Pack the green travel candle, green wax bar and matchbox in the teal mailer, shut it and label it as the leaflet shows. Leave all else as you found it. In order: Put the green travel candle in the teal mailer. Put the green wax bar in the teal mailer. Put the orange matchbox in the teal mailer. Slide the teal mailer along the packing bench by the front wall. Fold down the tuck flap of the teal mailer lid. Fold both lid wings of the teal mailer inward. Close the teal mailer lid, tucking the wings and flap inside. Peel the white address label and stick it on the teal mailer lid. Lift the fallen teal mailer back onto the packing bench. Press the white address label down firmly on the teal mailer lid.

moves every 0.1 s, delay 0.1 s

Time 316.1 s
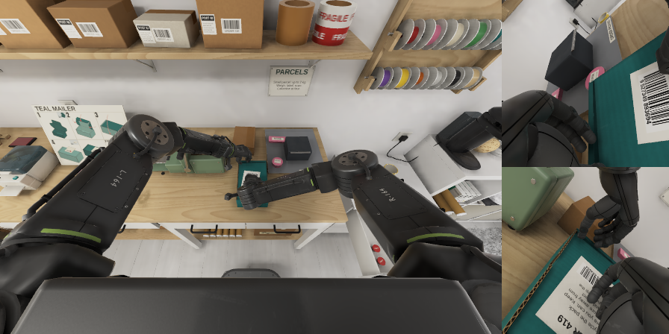C554 R500661336500599511507489599020t514517590i514563592m505537563r492534556l482533551e565584303 L494659371501599516410507458020t513477604i518445605m503445605r489444603l477442592e444565311 E500554

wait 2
R500500496497502500500 L498504498
R500500493495503500500 Li500502500
R500502492495504500500
R500504494
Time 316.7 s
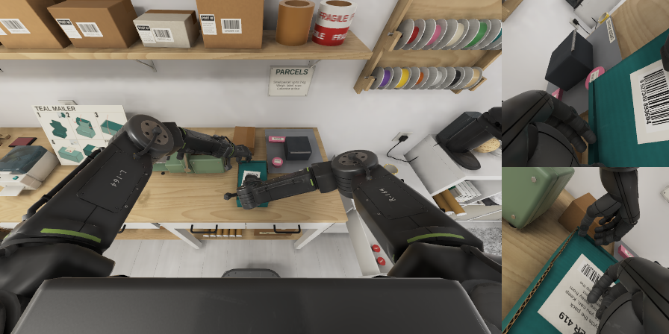C554 R500661335500600509509491599020t513516590i514563592m505537563r492534556l482533551e565584303 L494659371501599516410507458020t513477604i518444605m503445605r489444603l477442592e444565311 E500554

R500507497
R500508499e496501500
R500506500499500500500
hold
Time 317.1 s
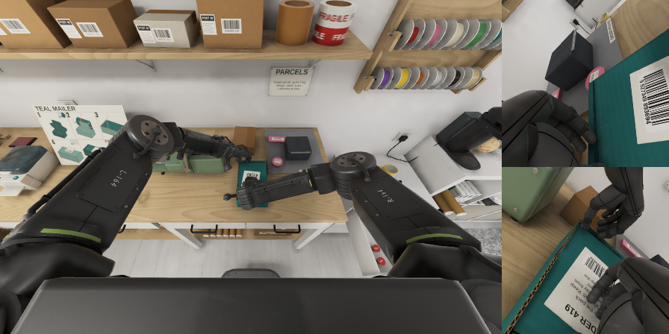C554 R500663334501600506511494599020t513516590i514563592m505537563r492534556l482533551e565585303 L494659371501599516410507458020t513477604i518444605m503445605r489444603l477442592e444565311 E500554

R500503500
Rt501502501i500497500
Rt501504501i500495500
hold
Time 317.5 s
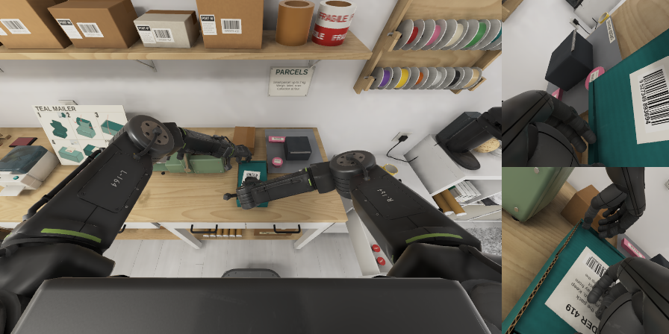C554 R500663334500600505511495599020t513517590i514562591m505537563r492534556l482533551e564584304 L494659371501599516410507458020t513477604i518444605m503445605r489444603l477442592e444565311 E500554

Ri501495500
Rt501504500i501495500
hold
Rt501504500i500498500
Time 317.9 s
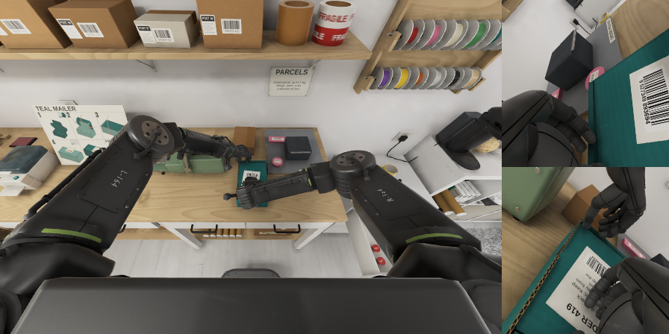C554 R500663334500600505511495599015t513518590i515556591m505537563r492534556l482533551e564584304 L494659371501599516410507458020t513477604i518444605m503445605r489444603l477442592e444566311 E500554

Li499502500
Rt501504501
Rt501504501
Rt501501500i500498500r500500499l500500499 Li500503500
Rt501506498i501493497m500500498r500500498l500500498
Rt502511496i502489495m500500497r500500497l501500498 Li501503500
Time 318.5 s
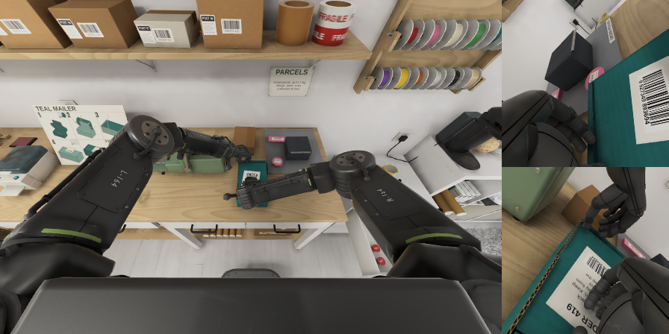C554 R500663334500600505511495599011t514522590i515554591m505537563r492534556l482533551e564584304 L494659371501599516410507458021t513477604i517444606m503445605r489444603l477442592e444566311 E500554

Ri502490495l501500498
Rt501502500i499506503m500500502r500500502l500500501
Rt501501501m500500502r500500502
hold
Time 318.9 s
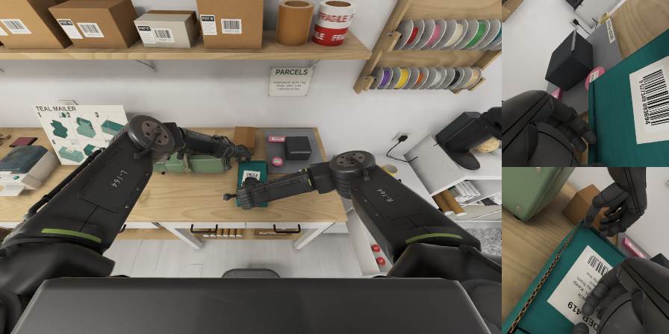C554 R500663334500600504511496599003t514525589i516545588m505536560r492533554l482533548e564585304 L494659371501599516410507458020t513477604i518444606m503445605r489444603l477442592e444566311 E500554

Rt501501501m500500501 L499505499i500503499
hold
Rt501501501
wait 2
R501502502498500500500
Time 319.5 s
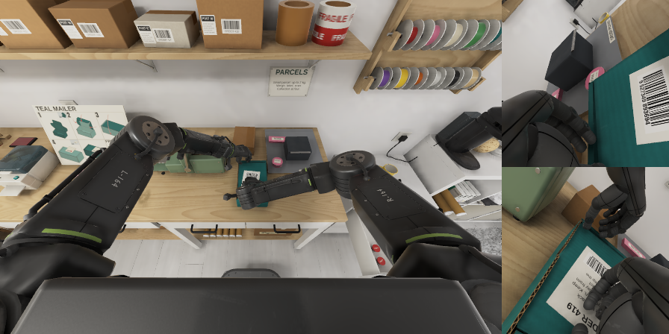C554 R500663334500600505511495599008t514524590i515554591m505536563r492533555l482533550e564585304 L494659371501599516410507458020t513477604i518445605m503445605r489444603l477442592e445566311 E500554

R501502502496500500500i499501500
R501502502494500501500
R500502502493500501500i499501501
R500502502492500501500t501502501
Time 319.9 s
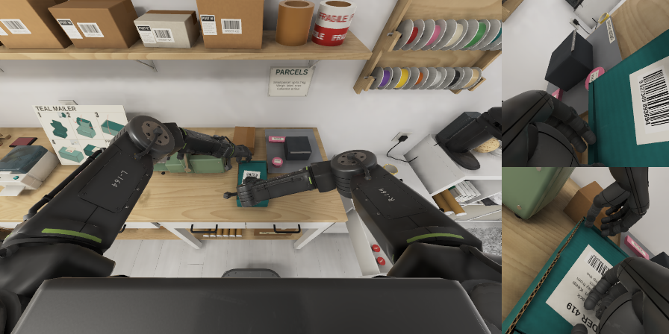C554 R500663334500600501511500599008t514524591i515554591m505536563r492533555l482533550e564584304 L494659371501599516410508458020t513477604i518445605m503445605r489444603l477442592e445566311 E500554

R500501501492500501500 Li501502500
R500501501492500501500t501503500i499502501
R500502501492500501500
R500502501492500501500t501504499i499502502 Li500501500
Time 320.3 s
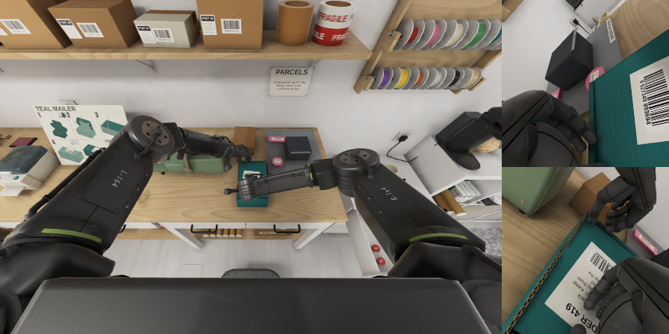C554 R500663334499600492511508599008t515524592i515553591m505536563r492533555l482533550e565583304 L494659371501599516410507458020t513477605i518445605m503445605r489444603l477442592e444566311 E500554

R500501501492500501500
R500501500494500500500t501503498i499503503
Rt500499499
Rt499498500
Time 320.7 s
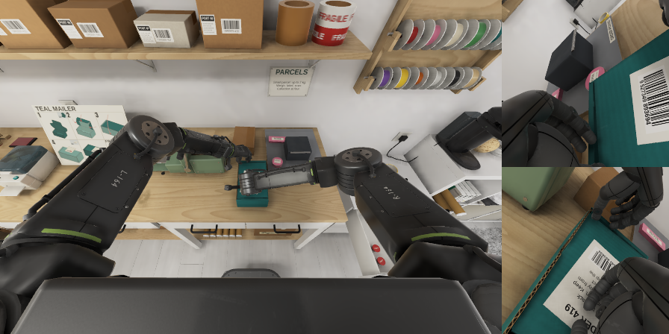C554 R500662334498599485511515598005t515527591i515553591m505536563r492533555l482533550e566582305 L494659371501599516410507458020t513477605i518445605m503445605r489444603l477442592e444566311 E500554

Rt499498500i499504503
R500503500499500500500
hold
Li500501500
R500502500t500497500i499507502
R500498500t499492500i498514502
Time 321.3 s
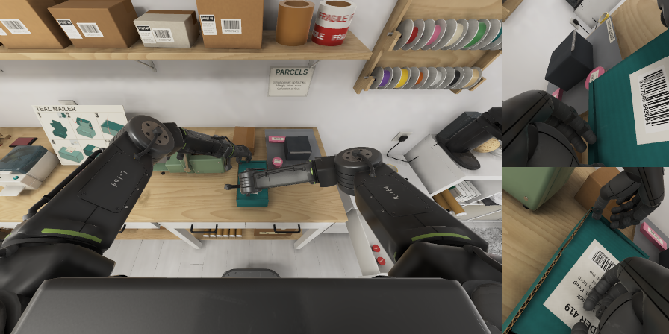C554 R500662334498599484511516598007t515525590i515553591m505536563r492533555l482533550e566582305 L494659371501599516410507458020t513477605i518445605m503445605r489444603l477442592e444566311 E500554

R501493501t499492500i497517501
R505490508501498500500t499494500i497516501 Li500500501
R509490516502496500500i498510500
R514492525504494500500i500498499e509488504
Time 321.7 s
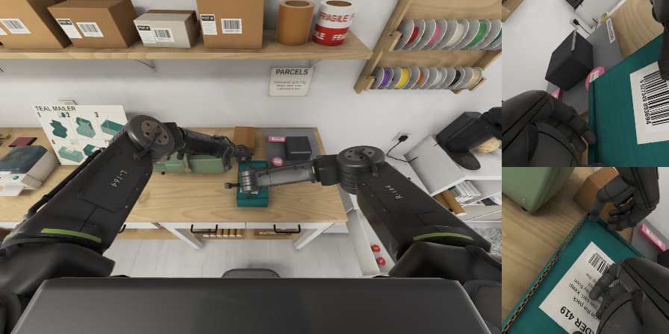C554 R501660335498599484510516598023t514517590i512570593m505536563r492533555l482533550e567581305 L494659371501599516410508458020t513477605i518445605m503445605r489444603l477442592e445565311 E500554

R517495532505492500500i501493499
R519497536506491499500i501492499
R520497538506490500500
R518499535506491500500
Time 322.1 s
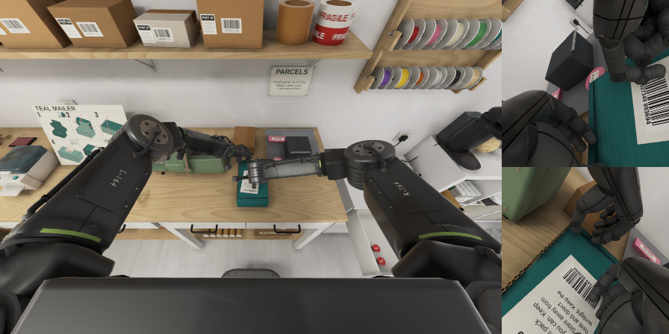C554 R505659343499599489503511599022t513516590i513565592m505536563r492533555l482533550e570578306 L494658371501599516410508458020t513477605i517445606m503445605r489444603l477442592e444565311 E500554

R517501531505492500500
R511504521
R506507512502497500500
R502509504 Li500499500
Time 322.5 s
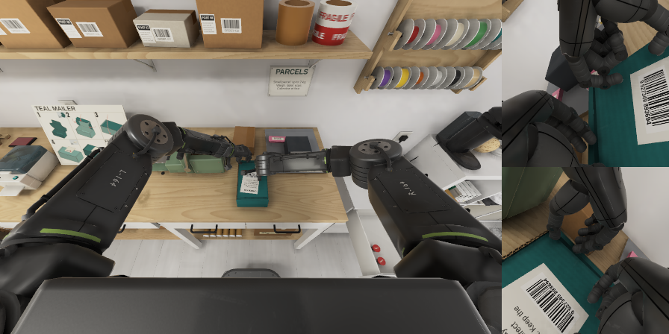C554 R511659354500600494493506600021t513516590i514563591m505536563r492533555l482533550e572576305 L494658371501599516410508458020t513477605i517445606m503445605r489444603l477442592e444565311 E500554

R500509500
R499507498
R499504496e498500500
R499502496
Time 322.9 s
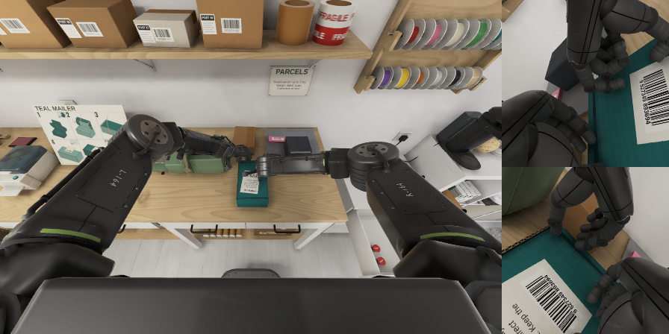C554 R511662354500600494493506600021t513516590i514563591m505536563r492533555l482533550e572578305 L494659371501599516410508458020t513477605i517444605m503445605r489444603l477442592e444565311 E500554

R499500495
R499500495
R499500495
Li501500500
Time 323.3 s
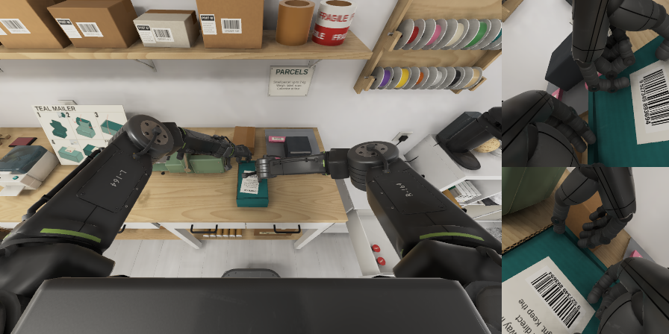C554 R511662353500600495493505600021t513516590i514563591m505536563r492533555l482533550e572578305 L494659371501599516410507458020t513477605i517444605m503445605r489444603l477442592e444565311 E500554

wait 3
R500501498i500498500
hold
R499502497
R499502496i500497500
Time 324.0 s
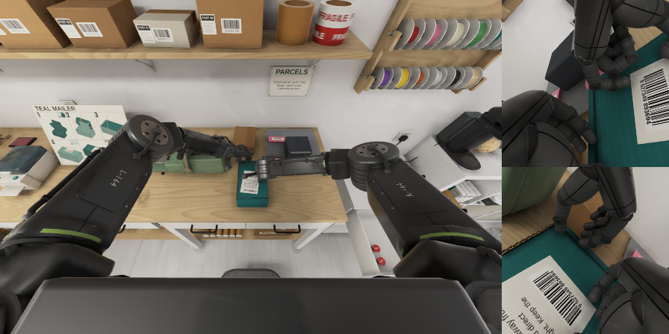C554 R511662352500600495493505600021t513516590i513564591m505536563r492533555l482533550e572578305 L494659371501599516410507458020t513477605i518445605m503445605r489444603l477442592e444565311 E500554

hold
R499501495 Li500499501
Ri501495500
Ri501494500
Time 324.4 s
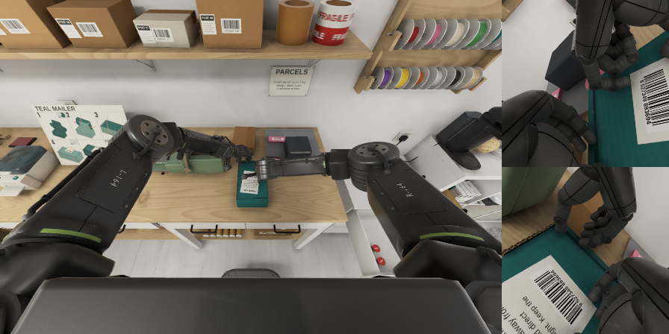C554 R511662352500600495493505600022t513516590i513566592m505536563r492533555l482533550e572578304 L494659371501599516410507458020t513477605i518445605m503445605r489444603l477442592e444565311 E500554

Ri501493499 Li500499501
Ri501492499
Ri501491499
hold
Ri502490498
Ri502489498
R499501497
R499500496i502489498 Li500498501
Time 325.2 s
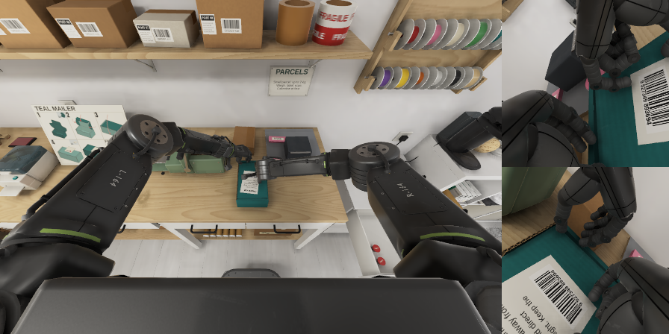C555 R511662351500600495493505600022t513516590i513565592m505536563r492533555l482533550e573578304 L494659370501599516410508458020t513477605i518445605m503445605r489444603l477442592e444565310 E500554

R500499497i501490497
hold
R500498497
R500497498i500498499 Li500497501
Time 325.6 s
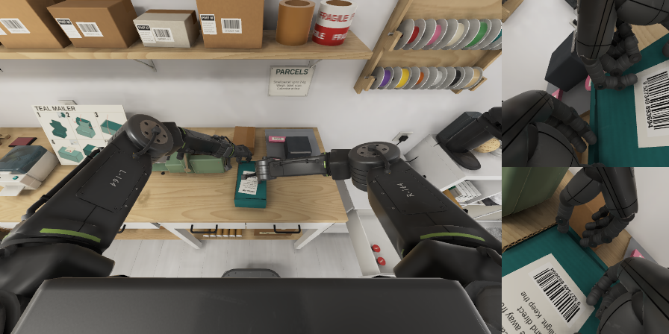C554 R511662351500600494493506600017t513516590i515556590m505536563r492533555l482533550e573578305 L494659371501599516409508458020t513477605i518445605m503445605r489444603l477442592e444565311 E500554

R500497500i499506502
R500498501i499507502 L498505500i500497501
R500498500i499505501
R500498500
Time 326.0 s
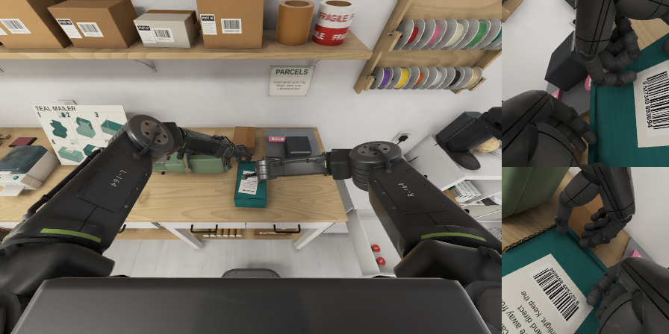C554 R511661351500600495493505600020t513516590i514561591m505536563r492533555l482533550e573578305 L494659371501599516410508458020t513477605i518445606m503445605r489444603l477442592e444565311 E500554

hold
Ri500501500
hold
Li499497500
hold
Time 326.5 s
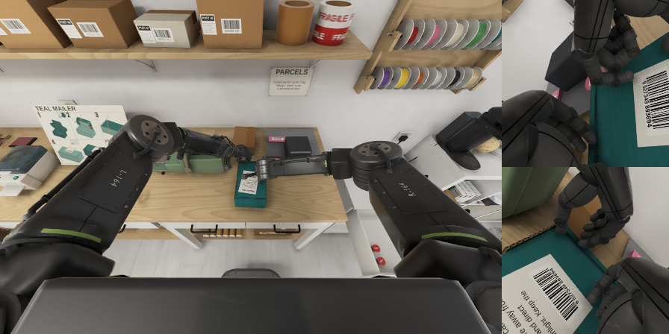C554 R511660351500600495493505600020t513516590i514563591m505536563r492533555l482533550e573577305 L494659371501599516409508458020t513477605i518445606m503445605r489444603l477442592e444565311 E500554

hold
Li500497501
hold
R497499498501501500500
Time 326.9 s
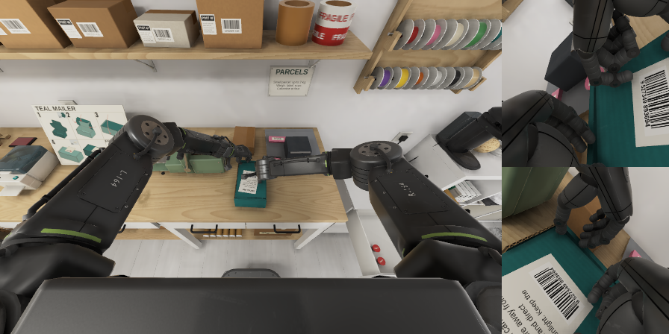C554 R511661351500600495493505600021t513516590i514563591m505536563r492533555l482533550e573577305 L494659371501599516409507458020t513477605i517444605m503445605r489444603l477442592e444565311 E500554

R493496495502502500500
R486495490504504500500
R479495486506507500500 Li501498501
R476498483507508500500e481510500
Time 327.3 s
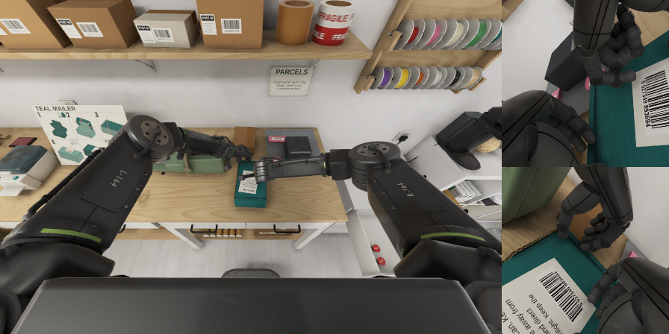C554 R508659349500600497495503600021t513516590i514563591m505536563r492533555l482533550e573578305 L494659371501599516409507458020t513477605i517444605m503445605r489444603l477442592e444565311 E500554

R476501484506508500500e479510500
R482505488505506500500 Li500497501
R489509493
R495510497
